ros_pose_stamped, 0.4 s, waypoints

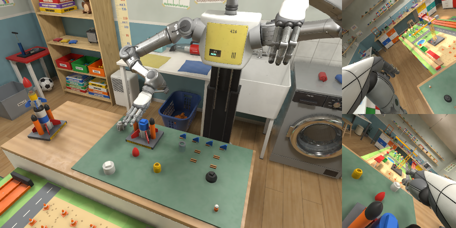R 599 -293 152, 24 -9 -97, 97 -7 25, 40, tips 30 105 101, 29 155 104, 4 166 110, -18 153 110. L 631 237 596, 0 0 -100, -100 0 0, 104, tips 9 10 133, 25 -112 135, 6 -113 135, -11 -113 131. Base. Camera 1328 198 830, -74 -32 -59, -39 92 -1
right_pose: {position: {x: 0.5989, y: -0.2927, z: 0.1517}, orientation: {x: 0.728, y: 0.673, z: 0.060, w: 0.116}}
right_gripper: {position: 0.0396}
right_thumb: {thumb_x: 0.0304, thumb_y: 0.1047, thumb_z: 0.1011}
right_index: {index_x: 0.0286, index_y: 0.1548, index_z: 0.1043}
right_middle: {middle_x: 0.0043, middle_y: 0.1661, middle_z: 0.1099}
right_ring: {ring_x: -0.0184, ring_y: 0.1529, ring_z: 0.1099}
left_pose: {position: {x: 0.6313, y: 0.2368, z: 0.5956}, orientation: {x: 0.707, y: -0.707, z: -0.001, w: 0.000}}
left_gripper: {position: 0.1037}
left_thumb: {thumb_x: 0.0088, thumb_y: 0.0100, thumb_z: 0.1331}
left_index: {index_x: 0.0249, index_y: -0.1125, index_z: 0.1348}
left_middle: {middle_x: 0.0065, middle_y: -0.1126, middle_z: 0.1353}
left_ring: {ring_x: -0.0113, ring_y: -0.1133, ring_z: 0.1313}
base: {forward: 0.0000, left: 0.0000, turn_left: 0.000}

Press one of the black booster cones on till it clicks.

right_pose: {position: {x: 0.6189, y: -0.2574, z: 0.1189}, orientation: {x: 0.795, y: 0.562, z: 0.124, w: 0.191}}
right_gripper: {position: 0.0395}
right_thumb: {thumb_x: 0.0301, thumb_y: 0.1043, thumb_z: 0.1015}
right_ring: {ring_x: -0.0187, ring_y: 0.1562, ring_z: 0.1055}
left_pose: {position: {x: 0.6316, y: 0.2373, z: 0.5953}, orientation: {x: 0.707, y: -0.707, z: 0.000, w: 0.001}}
base: {forward: 0.0001, left: 0.0000, turn_left: 0.000}
